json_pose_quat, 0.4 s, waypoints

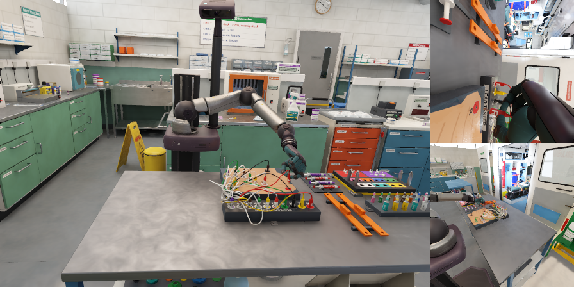R 486 416 89, 52 -57 -64, 78 61 9, 0, tips 18 34 107, 19 55 108, 6 45 63, -10 43 55, -22 42 51. Base. Camera 1384 43 506, -95 9 -30, 7 100 5
{"arm": {"position": [0.486, 0.416, 0.089], "rotation": [0.396, 0.414, 0.806, -0.148], "gripper": 0.000, "thumb": [0.018, 0.034, 0.107], "index": [0.019, 0.055, 0.108], "middle": [0.006, 0.045, 0.063], "ring": [-0.010, 0.043, 0.055], "little": [-0.022, 0.042, 0.051]}, "base": [0.000, 0.000, 0.000]}

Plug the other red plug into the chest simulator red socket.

{"arm": {"position": [0.487, 0.418, 0.083], "rotation": [0.450, 0.403, 0.776, -0.184], "gripper": 0.001, "thumb": [0.018, 0.043, 0.103], "index": [0.020, 0.047, 0.103], "little": [-0.021, 0.040, 0.052]}}
